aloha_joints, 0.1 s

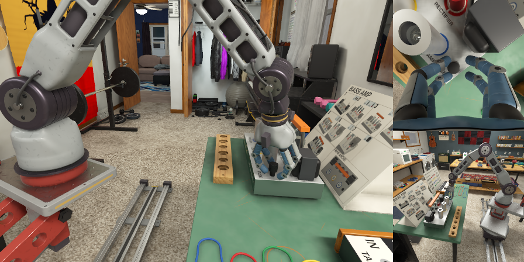R joints 69 36 104 25 33 17, 565 -537 88, 28 -8 -96, -28 -96 0, 26, tips 19 -21 147, 18 21 147, -18 21 146, -18 -21 147. Torso joints 385. Camera -29 -609 391, 83 44 -34, 47 -88 1
[1.196, 0.621, 1.807, 0.440, 0.573, 0.302, 0.21, 0.019, -0.021, 0.147, 0.018, 0.021, 0.147, -0.018, 0.021, 0.146, -0.018, -0.021, 0.147, 0.385]

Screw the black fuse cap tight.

[1.199, 0.616, 1.818, 0.453, 0.588, 0.222, 0.19, 0.019, -0.019, 0.146, 0.018, 0.021, 0.147, -0.018, 0.021, 0.147, -0.018, -0.021, 0.147, 0.385]
